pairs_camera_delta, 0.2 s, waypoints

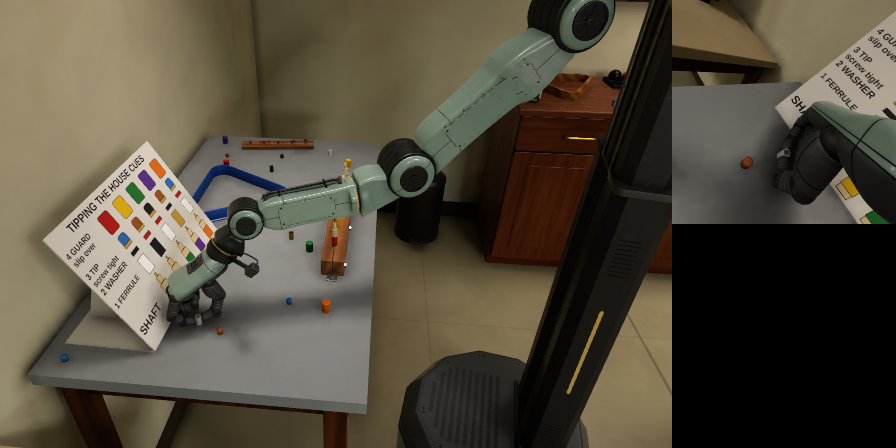R -300 211 1062, -4 84 55, -93 16 -33, 1, tips 22 39 128, 25 66 131, 8 52 82, -13 48 73. Base. Camera 767, 1 -83 -55

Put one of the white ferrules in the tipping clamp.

position x=+1 y=-4 z=-3 grip=-1 thumb thumb_x=+1 thumb_y=+4 thumb_z=-2 index index_x=+1 index_y=-4 index_z=-2 middle middle_x=+0 middle_y=+0 middle_z=-3 ring ring_x=+0 ring_y=+1 ring_z=-3
